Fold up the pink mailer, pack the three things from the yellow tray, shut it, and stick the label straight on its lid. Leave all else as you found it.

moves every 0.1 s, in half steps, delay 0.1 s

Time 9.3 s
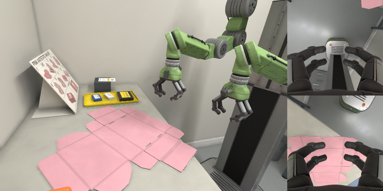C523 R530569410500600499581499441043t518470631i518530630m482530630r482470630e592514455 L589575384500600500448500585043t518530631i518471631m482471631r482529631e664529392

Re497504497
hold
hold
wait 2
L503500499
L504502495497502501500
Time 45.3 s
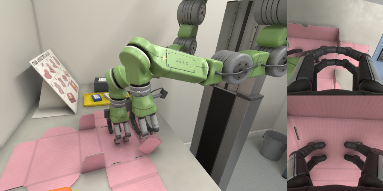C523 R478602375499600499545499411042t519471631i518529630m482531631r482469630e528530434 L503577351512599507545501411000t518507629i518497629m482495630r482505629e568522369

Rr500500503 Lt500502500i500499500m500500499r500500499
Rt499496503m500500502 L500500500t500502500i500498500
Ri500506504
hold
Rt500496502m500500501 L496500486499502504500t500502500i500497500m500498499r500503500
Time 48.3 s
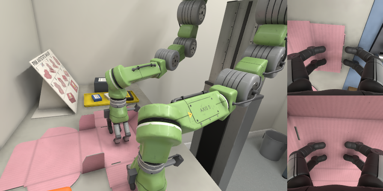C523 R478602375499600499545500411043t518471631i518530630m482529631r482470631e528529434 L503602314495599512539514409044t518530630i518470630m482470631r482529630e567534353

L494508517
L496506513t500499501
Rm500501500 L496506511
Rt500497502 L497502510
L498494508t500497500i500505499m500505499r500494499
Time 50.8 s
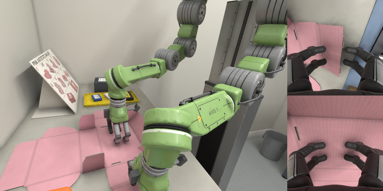C523 R478602376499600499545499411044t518471630i518530630m482530630r482471630e528529434 L503600315491597523538525411043t518530631i518471631m482471631r482529631e567532350

Rr500499503
Ri500506506
Rr500499502 Lt500498500i500501500
L499502504504500501500t500495500i500505500m500505500r500495500
Ri500506505 L496502507511500506500
Rt500498502m500502501 L491500514515500507500t500499500i500501500m500501500r500499500
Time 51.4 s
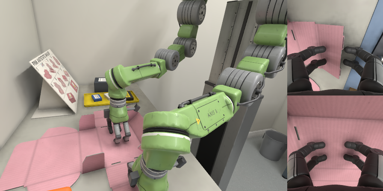C523 R478602375499600499545499411044t519470631i518529631m482529631r482470631e528529434 L503601315490596524538526411038t518527631i518473631m482472631r482527631e567532350

L488498525515500507500t500495498i500508497m500508497r500492497
L488496530517500506500t500490496i500515493m500515493r500485493
Ri500507505 L489490526518500508500t500486494i500520490m500520490r500480490
Rt499498502 L491478516520500509500t500490497i500514494m500514494r500486494
L494468511520500509500t500507504i500489506m500489506r500512506
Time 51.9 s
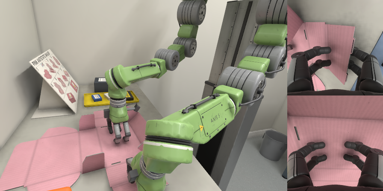C523 R478602375500600499545499411044t519470631i518529631m482529631r482470631e528529434 L501598321484591538536541416009t518515626i518489623m482489623r482511624e567530348

Rt499499502 L494454511522500509500i500483509m500484509r500519509
Rm500503501 L491438516526500511500m500484507r500521508e500480485
L487426527527500513500t500504502i500493502m500493502r500514504
L481422540529500514500t500501500i500499500m500498500r500501500
L476430553532502512500t500500499r500495498
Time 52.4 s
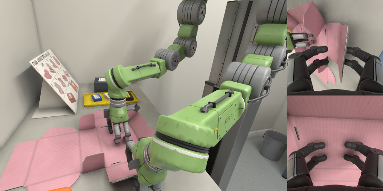C523 R478602375500600499545499411044t518470631i518530631m482529631r482471631e528529434 L498583327475579556531561427034t518525632i518475631m482475631r482531633e568525346

Rt500499502i500507505 L472438562534502513500r500493498
Ri500507504 L469452570532500512500
Rt501499501m500502500 L468464574530500512500t500498499
L468480572524500510500t500499499i500502499m500502499r500498499
Rr500499502 L472496569517500506500t500498499i500505498m500505498r500495498
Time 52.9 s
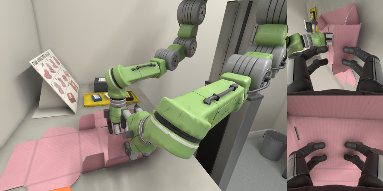C523 R478602375500600499545499411044t518470630i518530630m482530630r482471630e528529434 L490569344468558575523581447033t518525630i518476631m482475631r482526631e567523349

Rm500502501 L478504554510500503500t500500501i500500499m500501500r500499500
L485506533t500500501m500499501
Rt500499502 L500500494499498502500i500497501
L520490450498492506500
Rr500498503 L533488416496488507500
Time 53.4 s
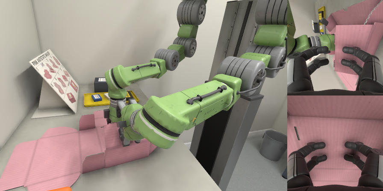C523 R478602375500600499545499411044t519471630i518530630m482530630r482471630e528529434 L487569351465553577521585451032t518524630i518476630m482476631r482524631e568524351

L540492403492486506500
Rm500501502 L540496403483488501500t500501500
Ri500506505 L538500407475494494500
Rt499499502 L526502433478498491500
L512502468
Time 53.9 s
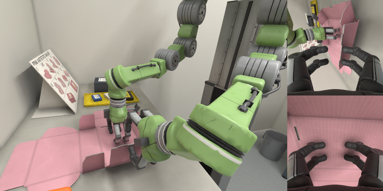C523 R478602375499600499545499411044t519470630i518530630m482530630r482471630e528529434 L497567327458562566524578442033t518525631i518476631m482476631r482524631e572522344

Rr500498503 Lt500499500
hold
hold
Rt500499502
L492500499496500499500t500497500i500503500m500504500r500496500
L468500496484502499500t500495500i500505500m500505500r500495500
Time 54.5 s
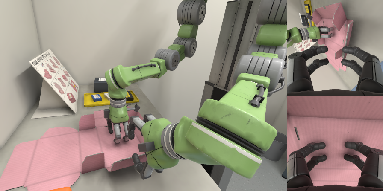C523 R478602375499600499545499411043t518471630i518530630m482530631r482471630e528530434 L498567325459565564526576440032t518524631i518476631m482476631r482524631e572522344

L441498494472502497500m500505500r500495500
Rr500498503 L425496492463502497500t500497500i500505500m500505500r500495500
Ri500507505 L421494491459502495500t500498500i500505500m500505500r500495500
L418496493459502495500t500498500i500505500m500505500r500495500
Rt501499501 L420500495459500495500t500497500i500505500m500505500r500495500
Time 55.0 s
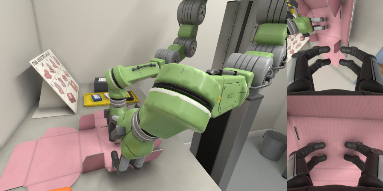C523 R478602375499600499545499411043t518471630i518530630m482530631r482471630e528530434 L482567322463581545526556421020t518518631i518483631m482483631r482517631e561520345

L421510504459496495500t500497500i500505500m500505500r500495500
L424520513459492495500t500496500i500505500m500505500r500495500
L424528520459490495500t500496500i500505500m500505500r500495500
Rt500500502 L426534520460488493500t500496500i500505500m500505500r500495500
L426534520460488493500t500496500i500505500m500505500r500495500
